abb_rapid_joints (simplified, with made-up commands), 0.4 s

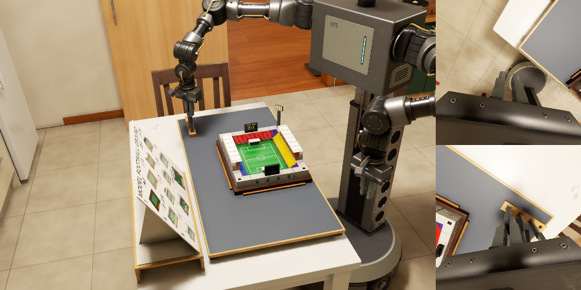R joints 97 52 -126 83 -60 8 -79, 525 -485 149, 0 0 -100, 36 -93 0, 7. L joints 102 55 -122 125 -67 -7 -22, 401 360 186, 0 0 -100, 1 -100 0, 15. Torso joints 796. Base. Camera 1333 978 1090, -45 -70 -56, -82 57 -6
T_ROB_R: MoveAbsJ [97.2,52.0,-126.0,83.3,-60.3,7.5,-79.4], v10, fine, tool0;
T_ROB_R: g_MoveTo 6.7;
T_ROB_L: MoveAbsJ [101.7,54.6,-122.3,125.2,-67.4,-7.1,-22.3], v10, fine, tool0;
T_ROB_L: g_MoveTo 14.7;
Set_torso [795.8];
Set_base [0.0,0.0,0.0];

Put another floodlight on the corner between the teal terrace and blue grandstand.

T_ROB_R: MoveAbsJ [100.0,52.6,-125.6,85.0,-62.9,8.1,-79.4], v50, fine, tool0;
T_ROB_R: g_MoveTo 0.0;
T_ROB_L: MoveAbsJ [101.7,54.7,-122.3,125.2,-67.4,-7.1,-22.3], v10, fine, tool0;
